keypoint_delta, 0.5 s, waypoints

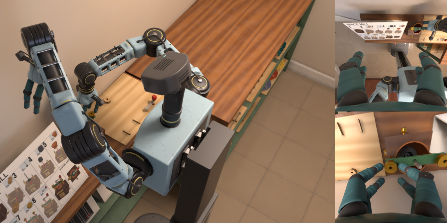R -203 1404 1182, 0 100 0, -61 0 -79, 30, tips 19 -23 131, 19 23 131, -19 23 131, -19 -23 131. L -274 989 891, 0 100 0, 51 0 86, 112, tips 19 66 131, 19 -66 131, -19 -66 131, -19 66 131. Base. Camera 1572, 7 76 65, 100 -9 0

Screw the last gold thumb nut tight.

R496501490472500502530500497t500504500i500495500m500493500r500507500 L500500500500500500500500500 B500500500
